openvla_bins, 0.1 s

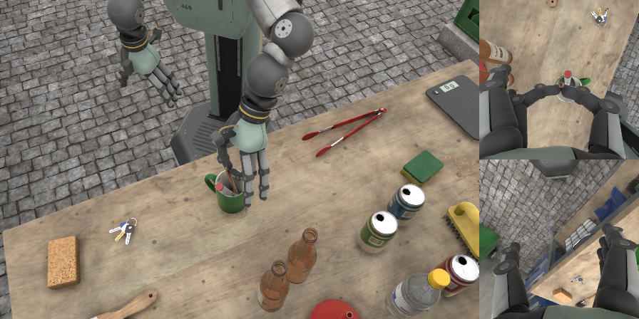R -238 -184 992, 0 55 83, 94 29 -19, 126, tips 0 -75 145, 23 74 147, 0 74 147, -23 74 147. L -19 28 809, -29 76 58, -64 -60 48, 0, tips 0 13 129, 23 -80 144, 0 -5 131, -23 -81 144. Camera 880, 0 -55 -83

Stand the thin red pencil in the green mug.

128 128 128 128 128 128 255 128 128 128 128 128 128 128 128 128 128 128 128 129 132 135 128 128 128 0 128 128 128 128 128 128 128 128 128 128 128 128
